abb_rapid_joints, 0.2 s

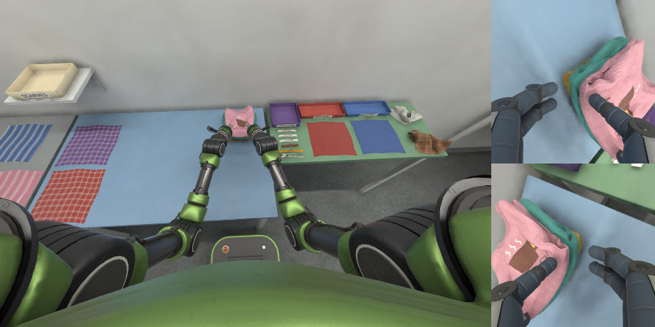R joints -15 7 92 10 -29 152, 672 -72 859, 56 -1 -83, -71 -52 -48, 40, tips 0 -29 146, 12 28 147, -12 27 147. L joints -15 7 92 9 -29 152, 672 77 859, 56 2 -83, 72 -51 47, 39, tips 0 29 146, 12 -28 147, -12 -28 147. Torso joints 617. Base. Camera 99 -3 1604, 48 -2 -88, -4 -100 0
T_ROB_R: MoveAbsJ [-15.4,7.5,92.1,9.6,-29.0,151.6], vmax, fine, tool0;
T_ROB_R: g_MoveTo 39.7;
T_ROB_R: Set_thumb [0.0,-29.2,145.6];
T_ROB_R: Set_index [11.5,27.7,146.7];
T_ROB_R: Set_middle [-11.5,27.5,147.0];
T_ROB_L: MoveAbsJ [-15.1,7.3,92.4,8.7,-29.2,152.4], vmax, fine, tool0;
T_ROB_L: g_MoveTo 39.3;
T_ROB_L: Set_thumb [0.0,28.9,145.7];
T_ROB_L: Set_index [11.5,-27.6,146.6];
T_ROB_L: Set_middle [-11.5,-27.6,146.7];
Set_torso [616.9];
Set_base [0.0,0.0,0.0];

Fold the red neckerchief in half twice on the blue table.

T_ROB_R: MoveAbsJ [-15.3,6.1,95.9,9.1,-32.9,152.8], vmax, fine, tool0;
T_ROB_R: g_MoveTo 39.4;
T_ROB_R: Set_thumb [0.0,-29.3,145.5];
T_ROB_R: Set_index [11.5,27.6,146.7];
T_ROB_R: Set_middle [-11.5,27.7,147.0];
T_ROB_L: MoveAbsJ [-14.8,5.9,96.1,9.4,-33.2,152.1], vmax, fine, tool0;
T_ROB_L: g_MoveTo 39.0;
T_ROB_L: Set_thumb [0.0,29.0,145.6];
T_ROB_L: Set_index [11.5,-27.5,146.5];
T_ROB_L: Set_middle [-11.5,-27.5,146.6];
Set_base [-0.1,0.2,0.0];
